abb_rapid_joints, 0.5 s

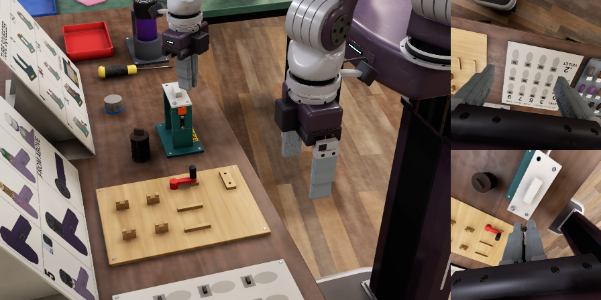R joints -10 27 33 97 2 23 -121, 420 -122 164, 0 1 -100, -78 -63 -1, 8. L joints 26 10 32 107 0 32 -26, 356 332 250, 0 -1 -100, 0 100 -1, 94. Torso joints 869. Base. Camera 664 966 767, -23 -79 -57, -96 29 0
T_ROB_R: MoveAbsJ [-10.0,27.3,33.1,96.8,1.8,22.7,-120.8], vmax, fine, tool0;
T_ROB_R: g_MoveTo 7.8;
T_ROB_L: MoveAbsJ [26.0,9.6,31.6,107.4,0.5,31.6,-26.4], vmax, fine, tool0;
T_ROB_L: g_MoveTo 94.0;
Set_torso [869.2];
Set_base [0.0,0.0,0.0];

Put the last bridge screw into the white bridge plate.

T_ROB_R: MoveAbsJ [3.5,33.2,32.1,90.8,0.8,23.8,-169.0], vmax, fine, tool0;
T_ROB_R: g_MoveTo 0.3;
T_ROB_L: MoveAbsJ [26.0,9.6,31.6,107.4,0.4,31.5,-26.4], vmax, fine, tool0;
Set_base [-0.1,-0.2,0.0];
